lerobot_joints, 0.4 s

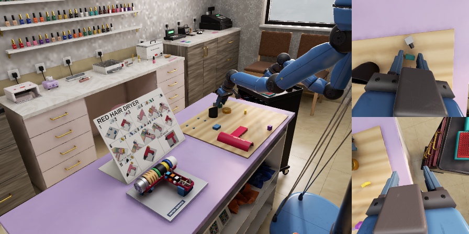R joints 5 2 118 0 -90 0, 533 -256 119, 50 -5 -87, -9 -100 0, 68. L joints -22 40 48 -2 -64 3, 704 -25 41, 39 -13 -91, -32 -95 0, 38. Torso joints 722. Base. Camera -39 1313 730, 57 -68 -46, -78 -63 -4
{"right_j1.pos": 5.0, "right_j2.pos": 2.1, "right_j3.pos": 118.0, "right_j4.pos": -0.1, "right_j5.pos": -90.2, "right_j6.pos": 0.2, "right_grip.pos": 72, "left_j1.pos": -21.5, "left_j2.pos": 40.2, "left_j3.pos": 47.8, "left_j4.pos": -1.6, "left_j5.pos": -64.1, "left_j6.pos": 3.5, "left_grip.pos": 40, "t1.pos": 722.4, "forward.pos": 0.0, "left.pos": 0.0, "turn_left.pos": 0.0}

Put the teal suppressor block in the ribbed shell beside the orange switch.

{"right_j1.pos": 5.0, "right_j2.pos": 2.1, "right_j3.pos": 118.0, "right_j4.pos": -0.1, "right_j5.pos": -90.2, "right_j6.pos": 0.2, "right_grip.pos": 72, "left_j1.pos": -21.6, "left_j2.pos": 40.6, "left_j3.pos": 47.2, "left_j4.pos": -1.6, "left_j5.pos": -63.9, "left_j6.pos": 3.5, "left_grip.pos": 0, "t1.pos": 722.4, "forward.pos": 0.0, "left.pos": -0.1, "turn_left.pos": 0.0}
